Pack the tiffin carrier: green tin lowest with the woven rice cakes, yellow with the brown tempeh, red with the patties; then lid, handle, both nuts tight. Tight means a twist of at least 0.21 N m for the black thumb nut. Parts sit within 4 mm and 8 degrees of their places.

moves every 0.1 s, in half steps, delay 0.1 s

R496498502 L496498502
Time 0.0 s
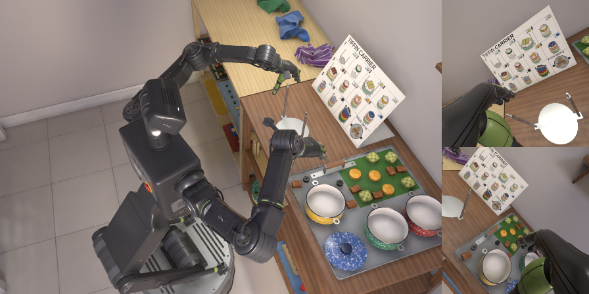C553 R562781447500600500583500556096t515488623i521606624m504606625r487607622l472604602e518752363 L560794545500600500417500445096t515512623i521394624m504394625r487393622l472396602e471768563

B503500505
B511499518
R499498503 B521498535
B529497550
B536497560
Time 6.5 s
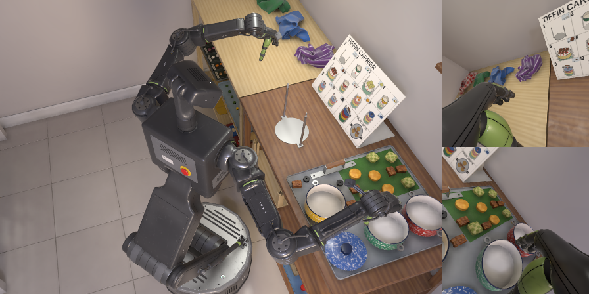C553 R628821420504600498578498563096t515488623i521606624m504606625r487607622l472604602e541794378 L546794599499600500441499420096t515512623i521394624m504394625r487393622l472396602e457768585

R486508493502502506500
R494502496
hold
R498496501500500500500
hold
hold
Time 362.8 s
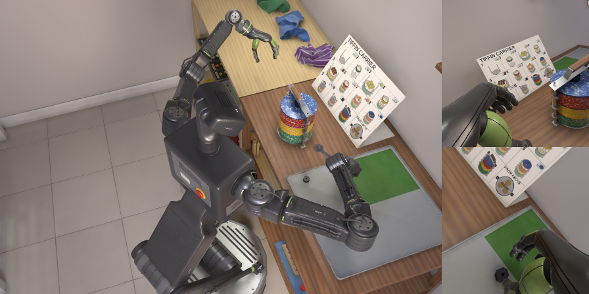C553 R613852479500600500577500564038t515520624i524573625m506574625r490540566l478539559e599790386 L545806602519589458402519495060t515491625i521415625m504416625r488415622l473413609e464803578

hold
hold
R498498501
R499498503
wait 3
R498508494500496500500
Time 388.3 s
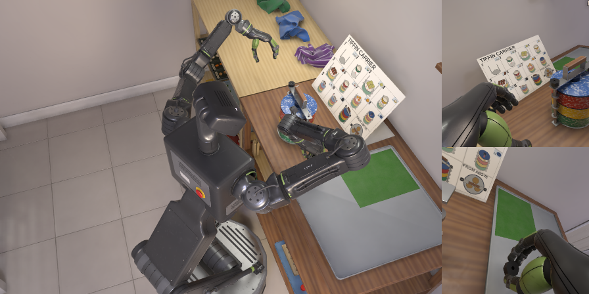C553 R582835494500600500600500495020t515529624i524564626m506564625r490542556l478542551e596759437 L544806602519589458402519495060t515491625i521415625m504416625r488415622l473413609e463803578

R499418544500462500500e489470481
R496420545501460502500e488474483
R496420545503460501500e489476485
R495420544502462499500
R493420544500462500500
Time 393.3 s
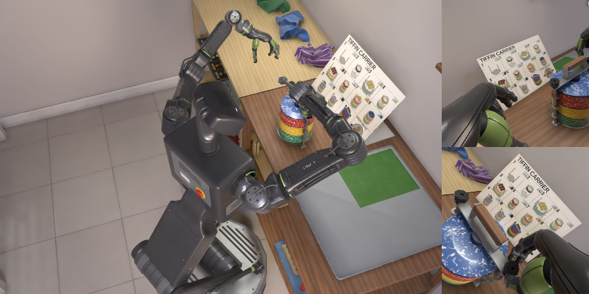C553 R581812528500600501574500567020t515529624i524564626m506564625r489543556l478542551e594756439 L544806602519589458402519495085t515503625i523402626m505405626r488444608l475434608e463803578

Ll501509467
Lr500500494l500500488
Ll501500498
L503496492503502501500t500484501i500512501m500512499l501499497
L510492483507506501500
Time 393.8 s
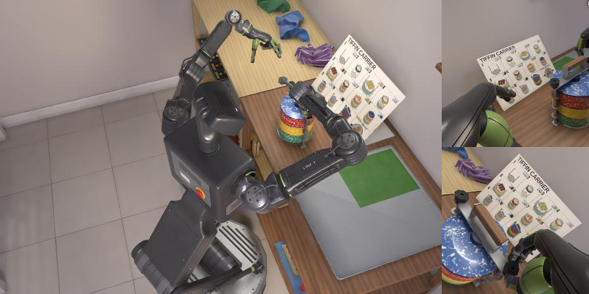C553 R581812528500600501574500567020t515529624i524564626m506564625r489543556l478542551e594756439 L544806602519589458402519495096t515512623i524394624m506394626r490460567l478462563e463803578

L521488467512512502500t500486500i500512500m500511499
L531486452516518502500t500488500i500510500m500512500
L538482442521524504500t500485500i500512500m500512500
L545478437524528505500t500486500i500512500m500512500
L546476435526528504500i500511500m500512500
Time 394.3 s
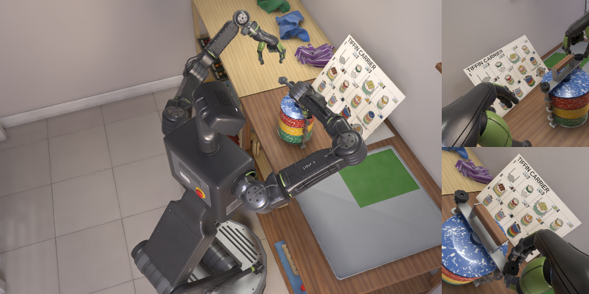C553 R581812528500600501574500567020t515529624i524564626m506564625r489543556l478542551e594756439 L551804593512594467402516510060t515489624i524414626m506414625r490460567l479461560e469801577

L545478433526528504500t500498500i500505500m500506500
L546480435525528502500t500499500i500505500m500505500
L548486434525528502500i500502500m500501500r500500499
L544494435523526503500t501488498i500507499m500506499r500499498l500500498
L540506441521524504500t500496500i500503500m500502500r500500499l500500499
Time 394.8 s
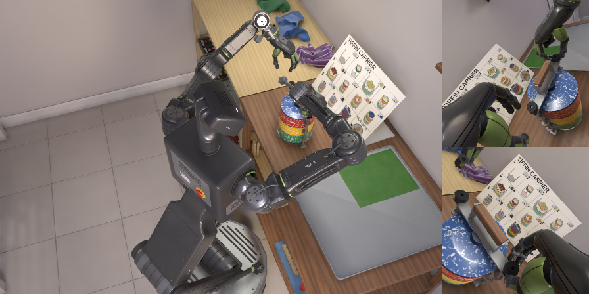C553 R581812528500600501574500567020t515529624i524564626m506564625r489543556l478542551e594756439 L563799577503599488408507539041t515481624i524425626m506425625r490460566l479461560e482795573

L529518457517518504500t501487498i499508499m500507499r500499498l500500498
L514526477t499505501i500498500m500499501r500500501l500500501
L502522490502502499500e496512502
Le493504503
hold
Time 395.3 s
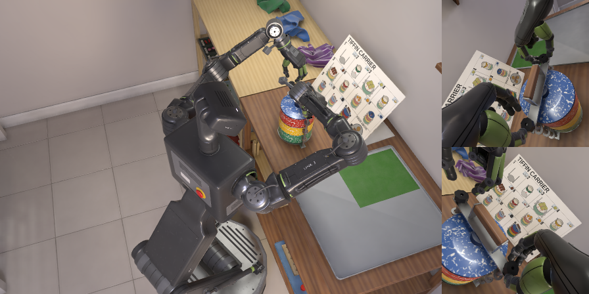C553 R581812528499600501574500567020t515529624i524564626m506564625r489543556l478542551e594756439 L569804568500600500414500551032t515476624i523429625m506428625r490460565l478461559e488796571

hold
hold
L499506498i500501500m500501500
L501516497t501497500i500503500m500503500
L502524499t501495499i500501500m500502499l500500499
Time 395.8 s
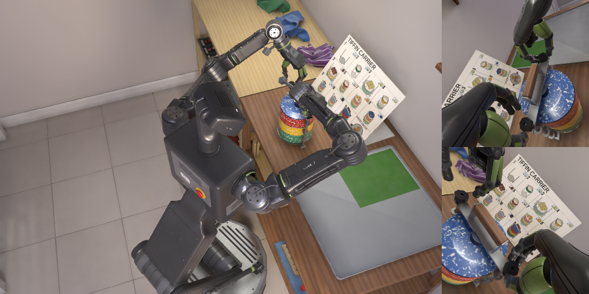C553 R581812528500600501574500567020t515529624i524564626m506564625r489543556l478542551e594756439 L569806568500600500414500551036t514479624i523428625m506427625r490460566l478461560e488796571

L502528499t500498500i500502500m500502500l501500500
L499524498t500497500m500502500
L499516498i500504500m500504500
L499510498t500496500i500504500m500505500
L498508496t500496500i500504500m500505500
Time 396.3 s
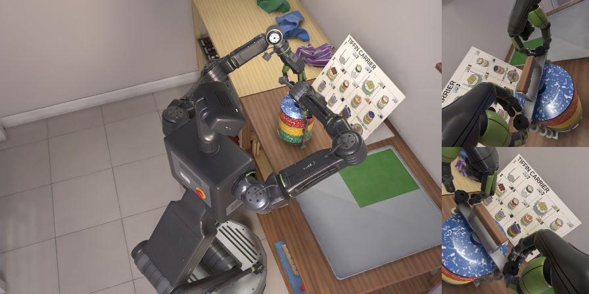C553 R581812528500600501574500567020t515529624i524564626m506564625r489543556l478542551e594756439 L570812569500600500414500551028t515474624i523431625m506432625r490460566l479461560e487800571

L498502496t500501500i500504500
Lt501497499i500501500m500500499
Lt501493498i500501499m500501498r500500497l500500498
Lt501496499i500499499m500500499l500500497
R499498498500502500500t500509497i499494498m500497499 Lt501495499i500501500m500501500r500500497
R499496498500516500500t500503500i500498500m500499500e489486515 Lm500502500r500500497l500500497
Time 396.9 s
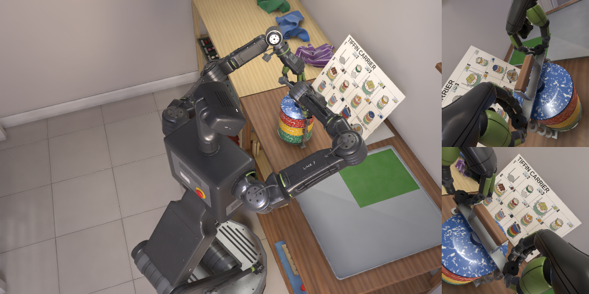C553 R581812528500600501574500567020t515529624i524564626m506564625r489543556l478542551e594756439 L570813569500600500414500551023t515473624i524434624m506435624r490460563l479461557e486801571

R499494498497530499500t500501500i500499500 Lt501494499r500500497
R498494496497540499500t501501500i500499500 Lr500500497l501499498
R498496496499546498500i500499500m500499500 Lt501493499i500502500r500499497l501499498
R498496496499560498500 Lt501492499m500503500l500499498
R497498499500574500500e460490563 Li499503499r500499498l500499498
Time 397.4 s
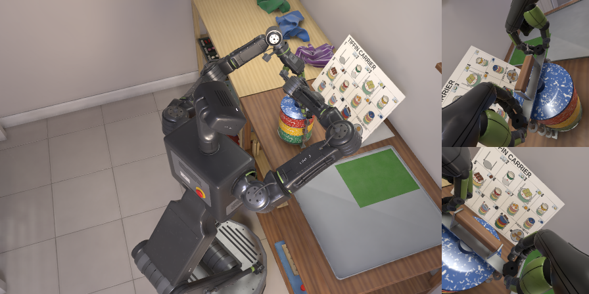C553 R581812528500600500592500538022t514527625i525564626m506564625r489543556l478542551e589752446 L570813569500600500414500551022t515472624i524435625m506436624r490459559l479460554e486801571

R497498499500582500500i499499499 Lt501491498r499499498
R497498499499584498500t502498499i499504499m500505499 Lt501489497i499503499m500504498l500499498
R498498496499582498500t501497499i499505499m500505499 Lr500499498
R498498496500568500500t501496500i499505500m500505499e469510548 Li500504499
R500498496500502500500t500498500i500503500m500501500r500499501l500499501 Lr500499499
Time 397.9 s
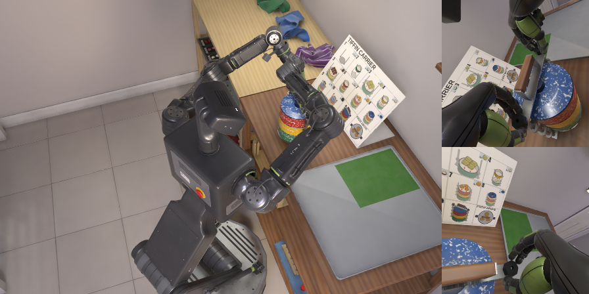C553 R581812528500600500594500465028t516525624i524568625m506569625r489543556l478542551e579752462 L570813569500600500414500551020t515471624i523436625m506436625r490458556l478459551e486801571

R500498496500430500500t499499500i500501500r500498504l500498503
R502498495501396502500t499500500m500499501r500499503l501498506
R502498495501390502500i500499500r500498506l501499503e550500420
R501500497501390502500r500500504l501498503
R499500498503390501500t500505500i500496500m500495500r500499506l501499504
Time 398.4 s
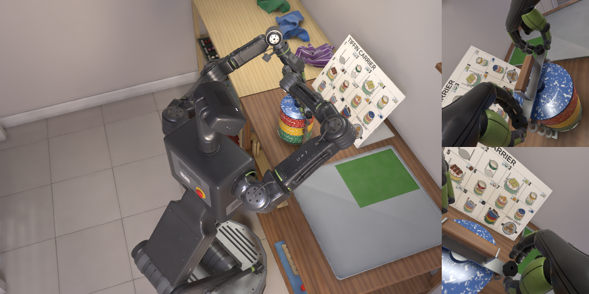C553 R581812528500600499594500533031t515524624i523569625m506569625r490541561l478540555e586751451 L570813569500600500414500551020t515472624i524436625m506436624r490458556l478459551e486801571

R499500498503392501500i500496500e550542420
R499498498503404501500i500496500
R499498498502472499500t500503499i500499500
R501498497500554500500t500511497i500496499m500495498r500500498l500500498e480476535
R497496499500598500500t501519494i499492497m500491496r500500497
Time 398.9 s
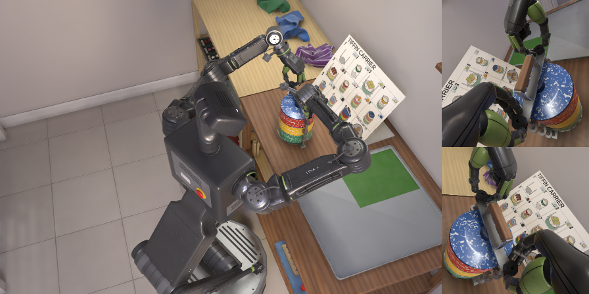C553 R581812528500600500559500580023t515527624i524566625m506565625r490540566l479539559e596759435 L570813568500600500414500551021t514472624i524436625m506437624r490458556l478459551e486801571

R498496501500608500500t503521494i499490497m499490496l501500497e447462584
R500494500499612498500t503521493i498490497m499489495r500500497l501501497
R499494498499612498500t503518495i499492498m499491497l501500498
R499494498499612498500t501507498i499497499m500496499r500500499l500500501
R499494498499606498500t500499500i500501500m501501500r500500502e451512578
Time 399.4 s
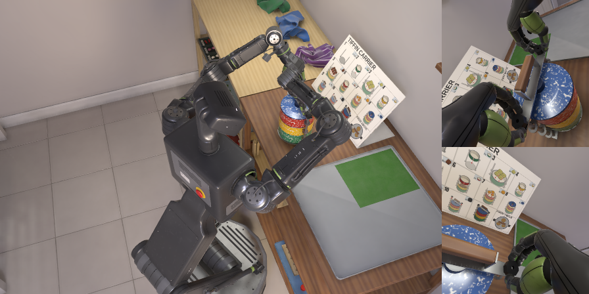C553 R581812528499600500600501493020t514529624i524564625m506564625r490540561l479539555e583751455 L570813569500600500414500551020t515472624i524436625m506437624r490458556l478459551e486801571

R498494496499538498500t500497500i500503500m501503500 Lt502489497m500504499
R500494496500452500500l500500501
R501498493501404502500e543490432
R500498496501392502500
R499500498501390502500m500501500
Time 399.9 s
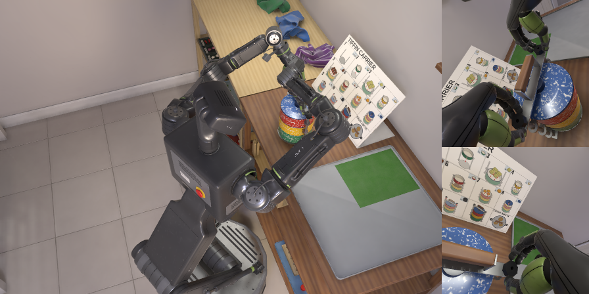C553 R581812528500600500600500508026t514526624i524567625m507567625r490540563l478539557e583751456 L570813569500600500414500551020t515472624i524436625m506437625r490458556l478459551e486801571

R499500498503390501500t501503501i500498501m500497500r500500503l501500502e556528413
R501500497503390501500t501503500i499500500m500498499r500500502
R501498497503396501500t502511497i499496499m499494498r500501500l501500500
R501500497503458501500t502518494i499493497m499492496r500500497l500500497e518520471
R499498498500542500500t502520493i499490497m500491496r500500497
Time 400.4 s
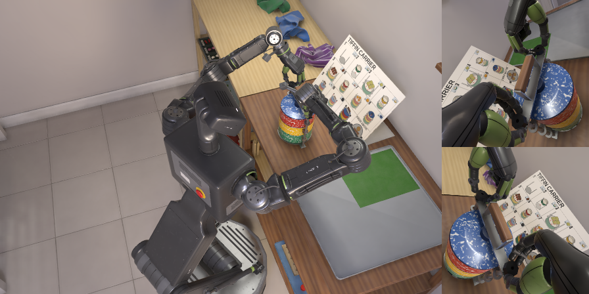C553 R581812528500600500551500586021t516529624i523566625m506564624r490541565l479539559e596759435 L570813569500600500414500551020t515472624i524436625m506437625r490458556l478459551e486801571

R496496502500592500500t500516495i499492498m500493498r500500497l501500497
R498496501500608500500t501513497i499493499m500495499r500500497l501501498e449462583
R497496499499612498500t503516495i499493498m500493498l501501498
R499496498499612498500t504517495i499492498r500500498
R499496498499612498500t502508498i499496499m500496499r500500499e444500587
